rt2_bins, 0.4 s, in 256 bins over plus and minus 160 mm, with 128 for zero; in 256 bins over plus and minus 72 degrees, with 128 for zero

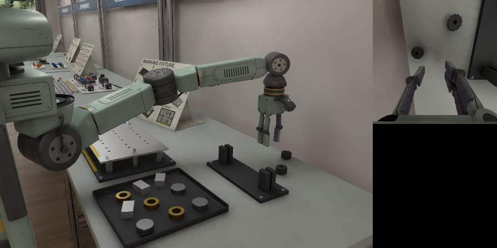R 872 -156 936, 1 0 -100, -98 18 -1, 46. Base. Camera 47 -741 1305, 59 74 -31, 78 -63 0

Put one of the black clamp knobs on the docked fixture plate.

0 128 128 128 128 128 128 157 149 107 128
